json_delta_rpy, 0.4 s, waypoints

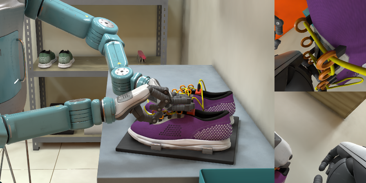R 645 -94 150, 77 38 -51, 53 7 85, 4, tips 17 33 106, 18 61 108, 7 44 74. L 699 44 132, 92 37 -13, -38 93 0, 0, tips 17 -35 106, 19 -54 109, 7 -45 62. Base. Camera 834 -1166 555, -23 92 -31, 97 24 1

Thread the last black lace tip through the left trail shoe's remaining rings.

{"right": {"position": {"x": 0.0, "y": 0.1, "z": 0.0}, "grip": 0.04, "thumb": {"thumb_x": 0.1, "thumb_y": 0.0, "thumb_z": 0.0}, "index": {"index_x": 0.0, "index_y": 0.0, "index_z": -0.1}, "middle": {"middle_x": 0.0, "middle_y": 0.0, "middle_z": 0.2}}, "left": {"position": {"x": 0.4, "y": 0.6, "z": -0.5}, "grip": 0.09, "thumb": {"thumb_x": 0.0, "thumb_y": 4.3, "thumb_z": 0.5}, "index": {"index_x": -1.0, "index_y": -9.1, "index_z": -0.5}, "middle": {"middle_x": -0.5, "middle_y": 2.2, "middle_z": 8.6}}}
